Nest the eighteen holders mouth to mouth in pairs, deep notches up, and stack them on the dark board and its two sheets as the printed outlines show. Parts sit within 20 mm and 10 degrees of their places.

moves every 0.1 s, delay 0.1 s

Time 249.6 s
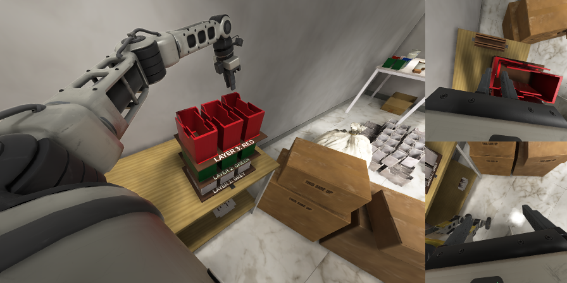C543 R606562214512592537595500470110e585542130 L521565399527595516551500414022e461522335 E538543

L499524501
L500523501500501500500
L500517500
L500510500
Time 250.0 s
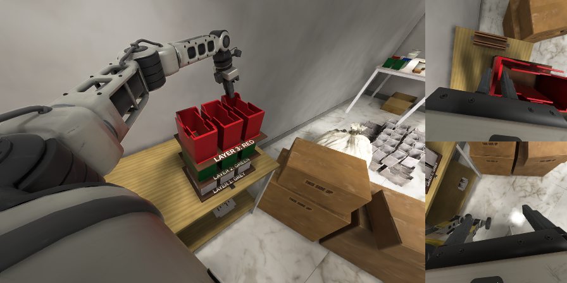C543 R606562214512592537595500470110e585542130 L520573399527595515550500413022e460526335 E538543

L500504500
L500503500
hold
hold
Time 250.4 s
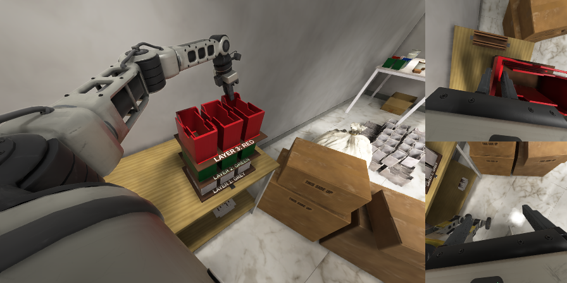C543 R606562214512592537595500470110e585542130 L521575399527595515550500413022e460527335 E538543

L500500500500500500478
hold
hold
hold
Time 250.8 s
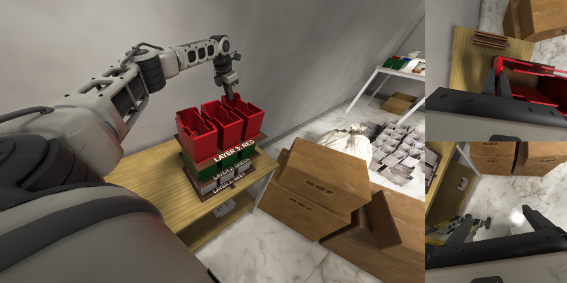C543 R606562214512592537595500470110e585542130 L521575399527595515550500413008e460527335 E538543

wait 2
L501498496500498500500
L502497492
L503498490500498500500
L503502491500498500500
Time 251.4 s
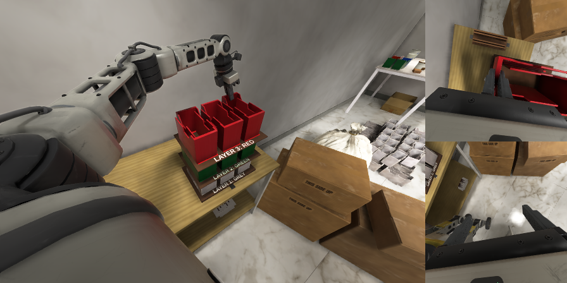C543 R606562214512592537595500470110e585542130 L521575397526595516552500414008e458527335 E538543

L501502494
L500501498500500500511
hold
hold
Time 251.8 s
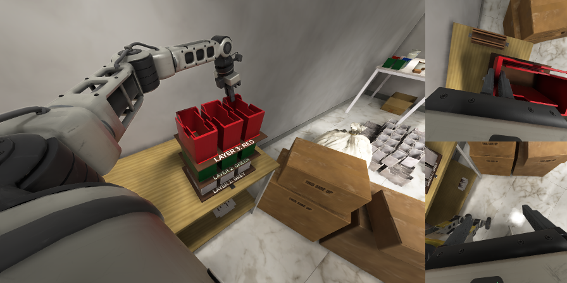C543 R606562214512592537595500470110e585542130 L522575395526595517553500415019e456527335 E538543

hold
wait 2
L500493500
L500484500
L500476500e504486500
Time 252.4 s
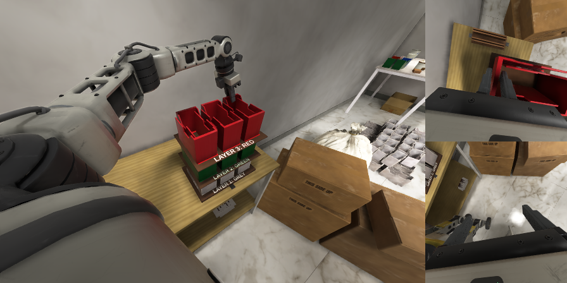C543 R606562214512592537595500470110e585542130 L522574395526595517553500415019e456526335 E538543

L498473498500500500540
L485475490499500501540
L470481482498500502540
L460490476498500503521
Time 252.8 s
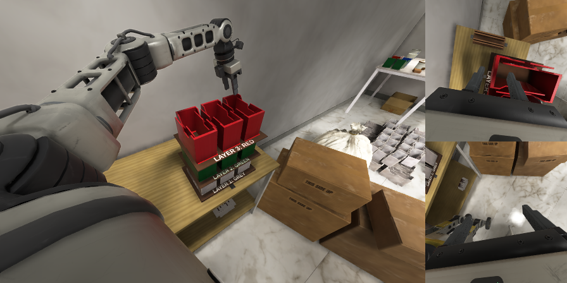C543 R606562214511592537595500470110e585542130 L517563392525596516553500415073e449521334 E538543

L457497473498500504500
L456501472497500504500
L455501472497500504500e458502486
L455501472497500504500e459503483
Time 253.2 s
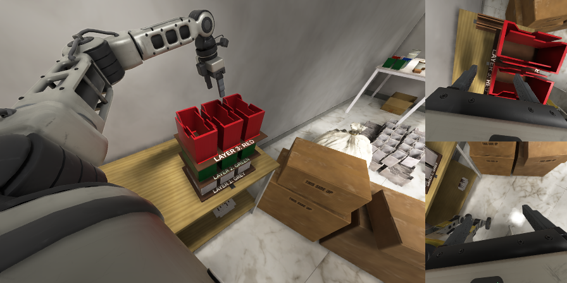C543 R606562214511592537596500470110e585542130 L499561381520597513553500415080e430522329 E538543

L455501472497500504500e461505481
L455501472497500504500
L455500472497500505500
L455500472497500505500
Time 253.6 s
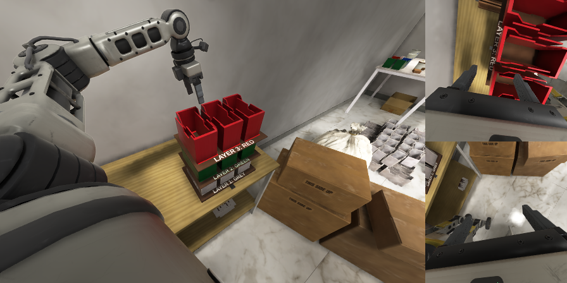C543 R606562214512592537595500470110e585542130 L480562369515598510553501415080e413525321 E538543

L455501472496500504500
L455501472496500504500
L455500472497500504500
L455500472497500504500
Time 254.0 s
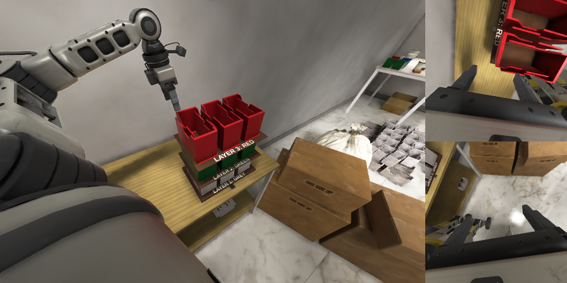C543 R606562214512592537595500470110e585542130 L463562358509599506553500415080e404529312 E538543

L456500472497500504500e479514470
L457501473497500504500e481516470
L459501474497500504500e484511471
L467500479498500503500e487503474
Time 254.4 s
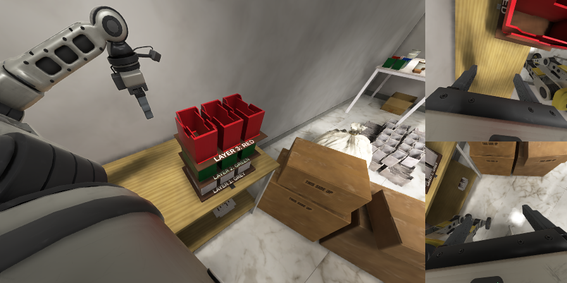C543 R606562214511592537595500470110e585542130 L441562345503600502553500415080e392536295 E538543

L476500485498500503500e491498481
L488500493e495497490
L496500498
hold
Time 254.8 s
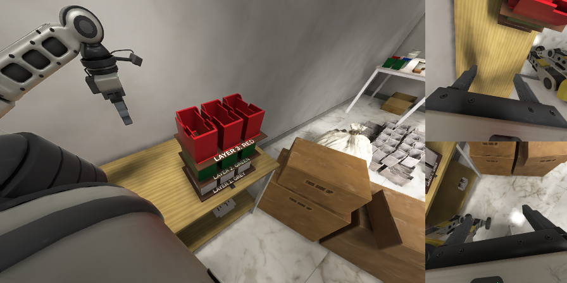C543 R606561214512592537595500470110e585542130 L433561339500600500553500415080e389535290 E538543

hold
hold
hold
hold
